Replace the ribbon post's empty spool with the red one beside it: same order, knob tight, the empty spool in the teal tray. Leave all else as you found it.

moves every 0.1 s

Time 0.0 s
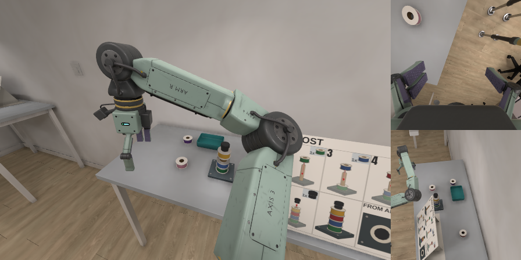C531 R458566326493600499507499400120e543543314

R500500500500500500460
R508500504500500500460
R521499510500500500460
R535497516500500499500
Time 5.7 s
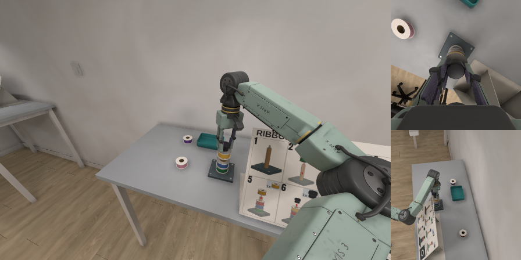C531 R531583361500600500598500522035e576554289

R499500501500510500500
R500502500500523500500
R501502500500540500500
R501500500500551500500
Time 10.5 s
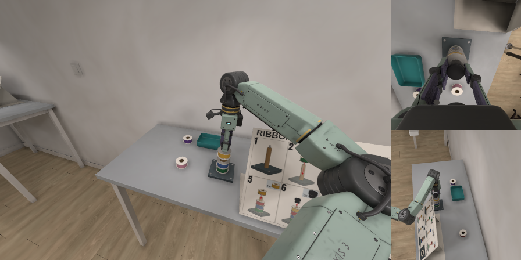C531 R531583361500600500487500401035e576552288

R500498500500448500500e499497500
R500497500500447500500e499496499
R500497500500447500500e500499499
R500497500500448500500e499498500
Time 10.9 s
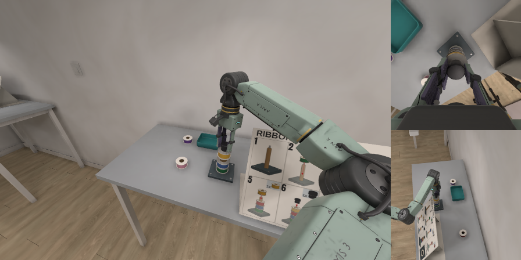C531 R531583361500600500561500421035e576552288

R500497500500448500500
R500497500500446500500e499497499
R500497500500447500500e499496499
R500497500500451500500
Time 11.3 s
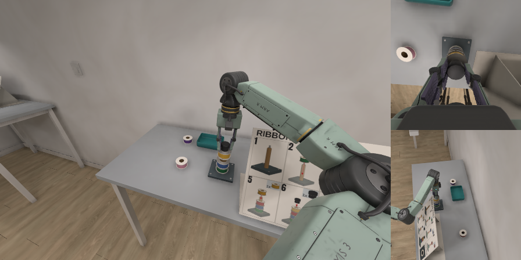C531 R531583361500600500598500478035e576552288

R500497500500469500500
R500497500500488500500
hold
hold
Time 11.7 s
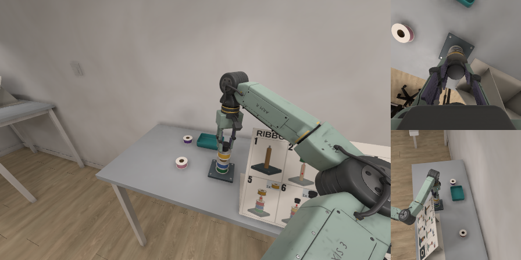C531 R531583361500600500599500516035e576554290

R500498500500506500511
R500500500500514500500
R500500500500530500500
R500502500500545500500
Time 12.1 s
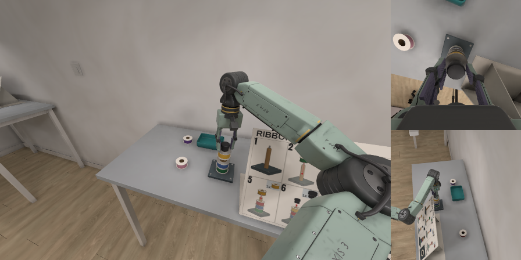C531 R531583361500600500600500492046e576553289

R500501499500552500500
R500500499500552500500e496482490
R500499500500553500500
R500500500500554500500
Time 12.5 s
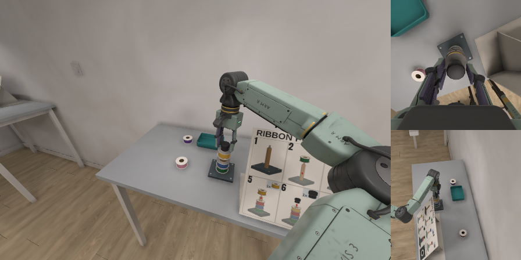C531 R531583361500600500566500425046e574545285

R500500500500554501500e500495497
R500500500500553501500
R500500501500553500500e500501500
R500500500500553499500e499499500
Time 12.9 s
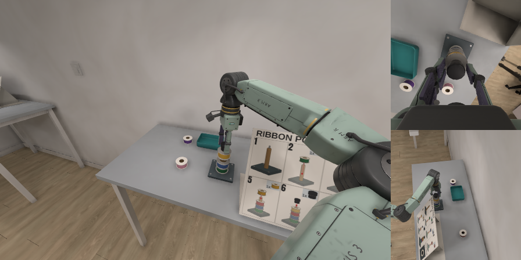C531 R531583361500600500491500400046e574543284

R500500500500552500500e501503501
R500499500500552500500
R500500500500553500500e501502501
R500500500500553500500e502504501
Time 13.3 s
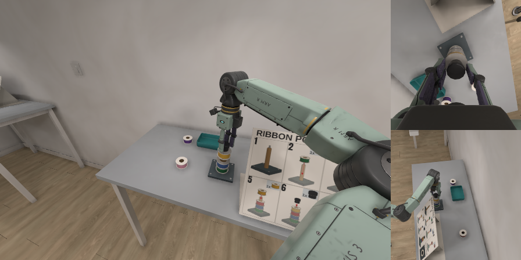C531 R531583361500600500424500435046e574543284

R500501500500553500500e502505502
R500500500500553500500
R500500500500552500500e500499499
R500500500500552500500e500499499
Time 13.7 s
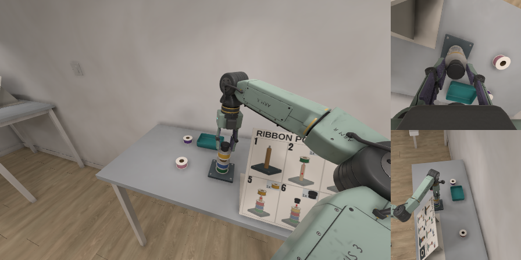C531 R531583361500600500400500509046e574543284

R500500500500553500500e501503501
R500499500500552500500
R500500500500552500500e500502501
R500500500500552500500e501504502
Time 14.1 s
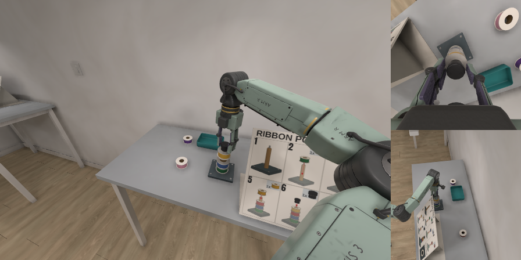C531 R531583361500600500437500577046e574543284

R500501500500553500500e502505502
R500500500500549500500
R500500500500530500500
R500499500500512500500
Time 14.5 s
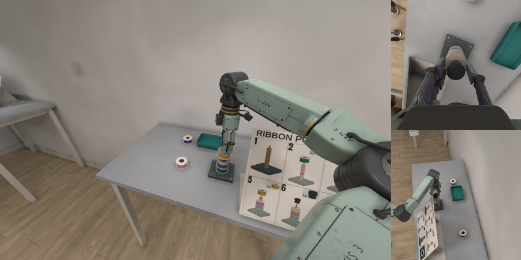C531 R531583361500600500497500600046e574542284

hold
hold
R501500500500494500478
R501501500499486500500
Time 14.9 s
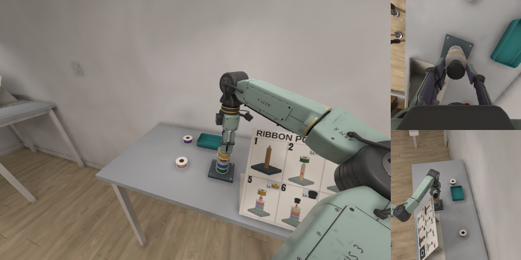C531 R531583361500600500495500600045e574542284

R500501500499471500500
R500500500500456500500
R499499500500448500500
R499499500500447500500e505520509
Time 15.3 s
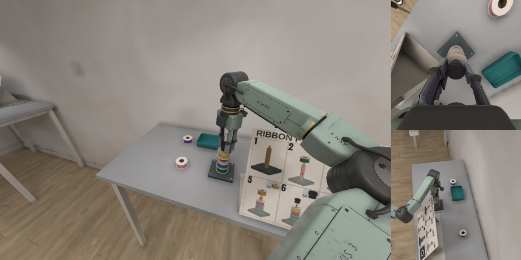C531 R531583361500600499442501581035e575547286

R500499499500446501500
R500499499500448501500e502508503
R500499499500447501500e500501500
R500499499500446501500e501503500
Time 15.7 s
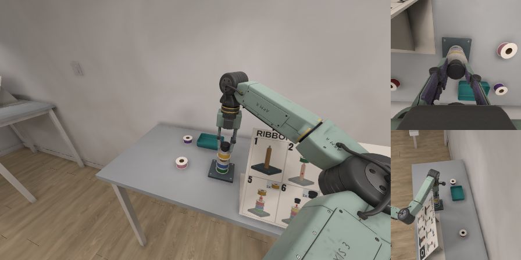C531 R531583361501600500401501515035e576552289

R500498499500447501500e500499499
R500498499500448501500
R500498499500447501500e500498499
R500498499500446501500
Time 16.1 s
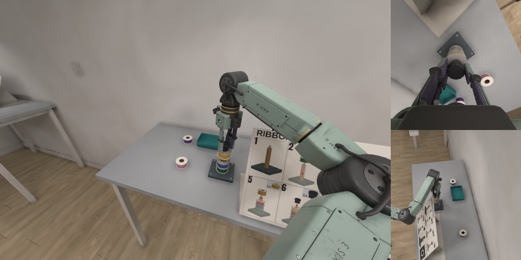C531 R531583361501600500420501440034e576552288

R500498499499447501500e500498499
R501498499499447501500e499497499
R501498499499447501500e499500501
R501498500499448500500e499498500
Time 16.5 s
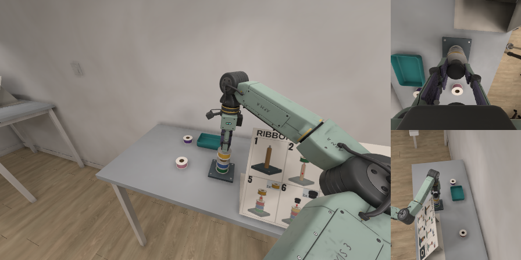C531 R531583361500600500486500401034e576552288

R501497500499447500500
R501497500499447500500e499498500
R501497500499447500500e498498501
R501497500499447500500e498497501
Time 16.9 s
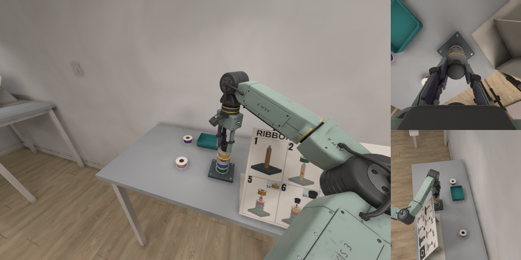C531 R531583361500600500561500420034e576552288

R501497500500447500500e499498501
R501497500500448500500e499500502
R500497500500447500500e498497501
R500497500500450500500
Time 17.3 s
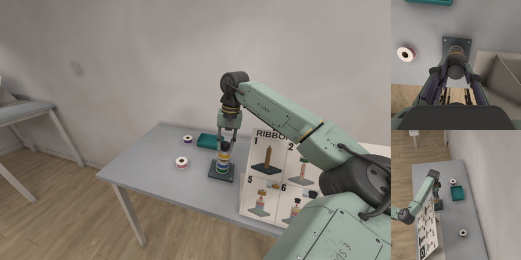C531 R531583361499600500599501487034e576552288

R500497500500468500500
hold
hold
hold
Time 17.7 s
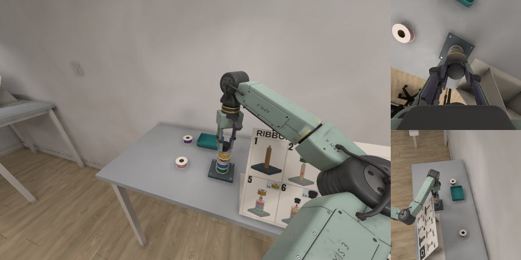C531 R531583361500600500599501515034e576554289

R500498500500505500511
R500499500500514500500
R500500500500530499500
R500502500500545500500e497484493
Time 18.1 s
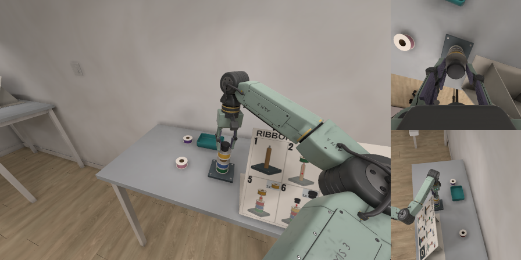C531 R531583361500600500600500492046e576552288

R500501500500551500500
R500500500500552500500
R500500500500553500500
R500500500500552500500e497490495
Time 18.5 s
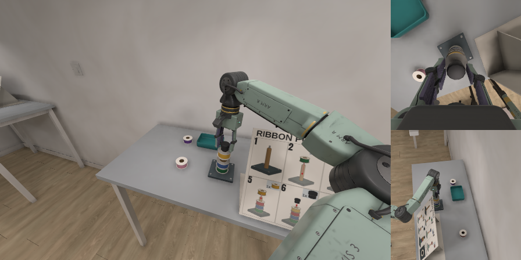C531 R531583361500600500564500424046e574544285

R500499500500551500500e498496498
R500500500500552500500e500500500
R500500500500552500500e500500500
R500500500500553500500e501501500
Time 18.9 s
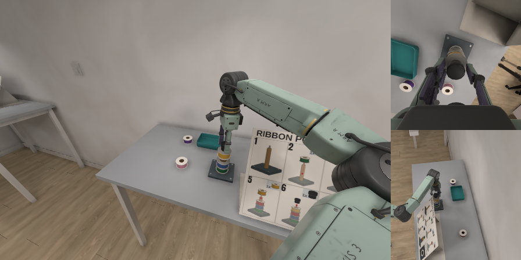C531 R531583361500600500491500400046e574543284

R500500500500552500500e500500500
R500500500500552500500e501503501
R500500500500553500500e500500499
R500500500500552500500e500499499
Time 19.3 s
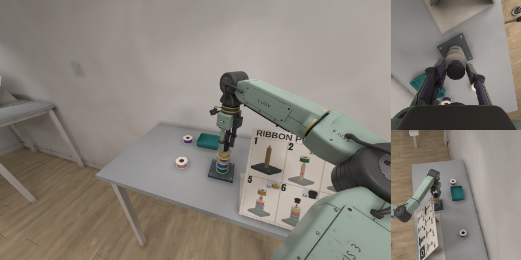C531 R531583361500600500424500435046e574543284

R500499500500553500500e500498499
R500500500500553500500e501504502
R500500500500553500500
R500500500500552500500e500499499
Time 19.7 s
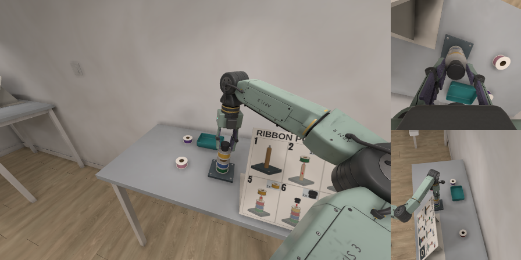C531 R531583361500600500401500510046e574543284

R500499500500552500500e500500501
R500501500500554500500e502505503
R500500500500552500500
R500500500500552500500e499498500
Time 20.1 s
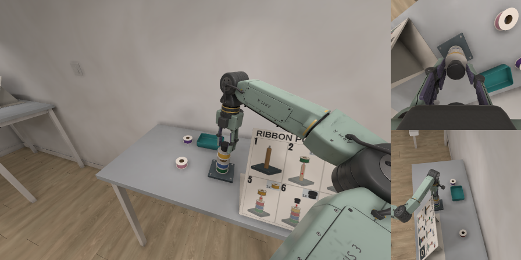C531 R531583361500600500437500578046e574543284

R500500500500552500500e499500501
R500501500499549500500e502507503
R501500500500531500500e502507504
R500500500500512500500
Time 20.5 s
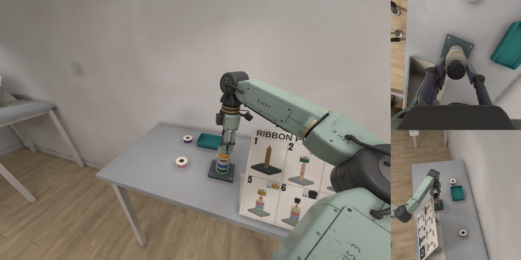C531 R531583361500600500498500600046e574545285

R500500500
hold
R500500500500498500478
R500500500500494500500
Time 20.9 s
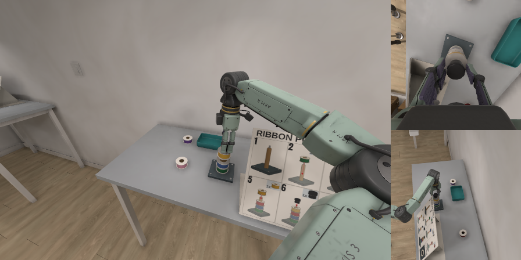C531 R531583361500600500498500600045e574545285

R500500500500487500500
R500499500500471500500
R500499500500456500500
R500499500500449500500
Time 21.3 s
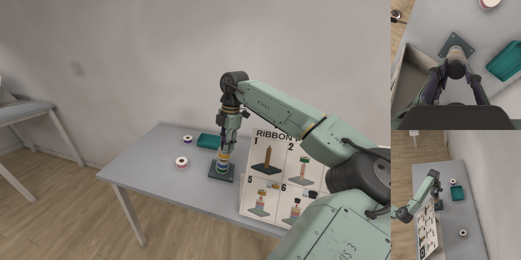C531 R531583361500600500459500591035e575548287

R500499500501447500500
R500499500501447500500e501506503
R500499500500447500500
R500499500500448500500e500499500
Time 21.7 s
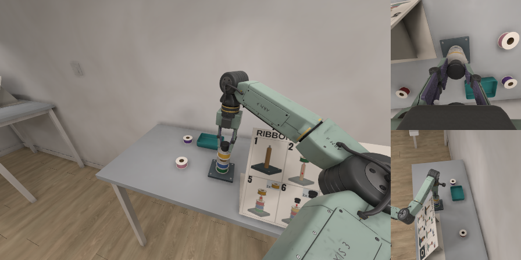C531 R531583361500600499406500533035e576552289

R500499500500448500500e500496498
R500499500500448500500e500500500
R500498500500447501500e500499499
R500498500500446501500
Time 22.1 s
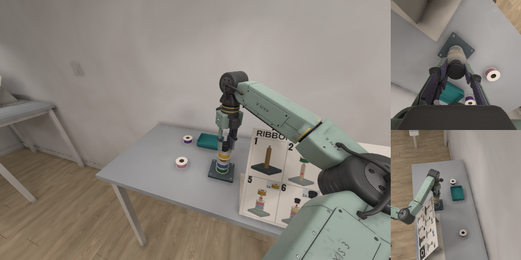C531 R531583361500600500409500457035e576552289

R500498500500446501500e500498498
R500498500500447501500
R500498500500447500500e499498500
R500498500500447500500e499497499
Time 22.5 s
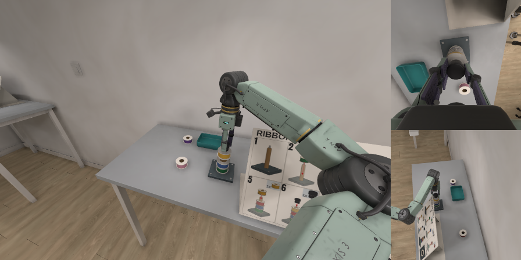C531 R531583361501600500468500405035e576552289

R500498500500448501500e500500500
R500497500500447500500e499498500
R500497500500446500500
R500497500499447500500e499497500
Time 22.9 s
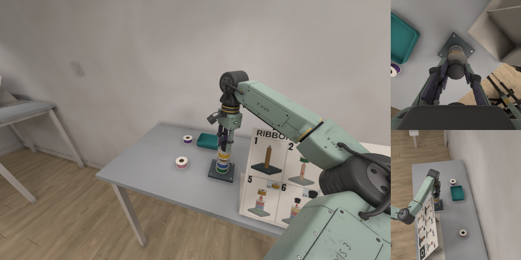C531 R531583361500600500544500410035e576553289

R500497500499447500500e499496499
R500497500500447500500e498496500
R500497500500447500500e498498501
R500497500500446500500
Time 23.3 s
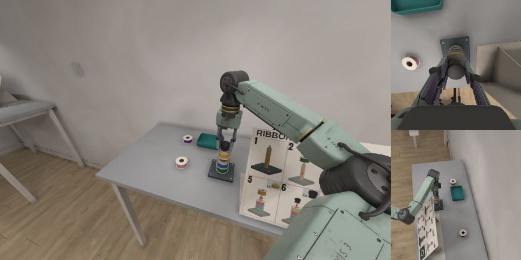C531 R531582361500600500595500468035e576552288

R500497500500450500500
R500497500500469500500
hold
hold
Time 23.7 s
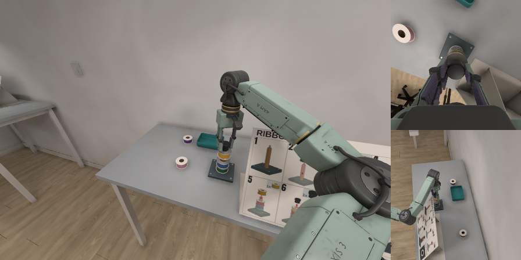C531 R531582361500600500599500515035e576555290

hold
R500498500500505500511
R500499500500514500500
R500500500500530500500
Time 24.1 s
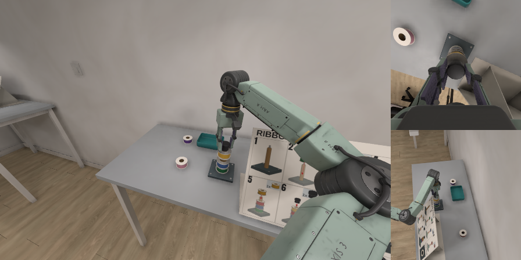C531 R531582361500600500600500506040e576555290

R500501500499545500500
R500501500499552500500e497482492
R500500500500552500500
R500500500500553500500
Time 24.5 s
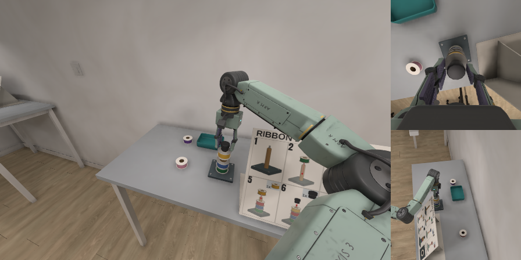C531 R531583361500600500579500439046e575548287

R500500500500554500500
R500500500500552500500
R500500500500552500500e498495497
R500500500500552500500e501504502
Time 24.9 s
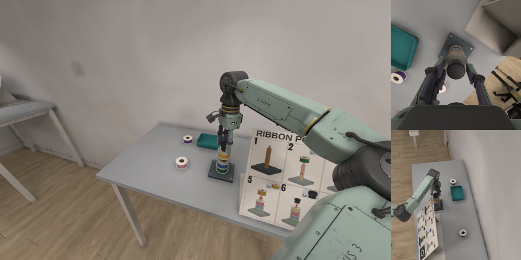C531 R531582361500600500511500401046e574543284

R501500500500552500500e501503501
R500500500500552500500e499496498
R500500500500552500500e500499499
R500500500500553500500e500499500
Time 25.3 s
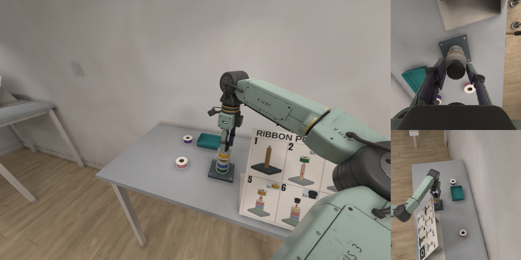C531 R531583361500600500438500422046e574543284

R500500500500553500500e500501501
R500499500500552500500e501503502
R500500500500552500500e501502501
R500500500500553500500e499497499
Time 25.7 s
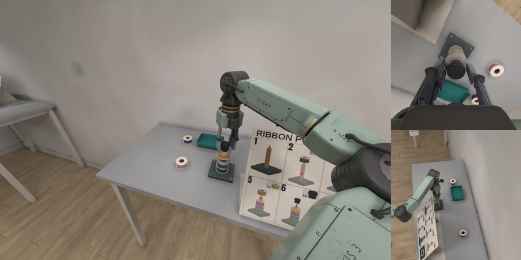C531 R531583361500600500401500489046e574544284

R500500500500554500500e499498499
R500500500500553500500e499498499
R500500500500553500500e500501501
R500500500500552500500e501504503
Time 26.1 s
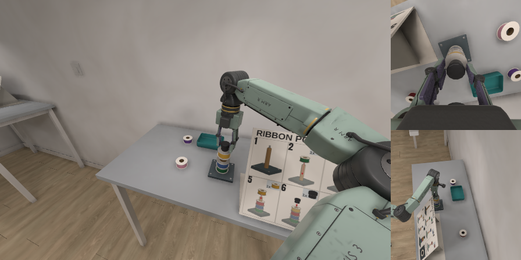C531 R531582361500600500423500564046e574543284

R500500500500552500500e500502502
R500500500500552500500e498496499
R500500500500550500500e500499500
R500500500500531500500
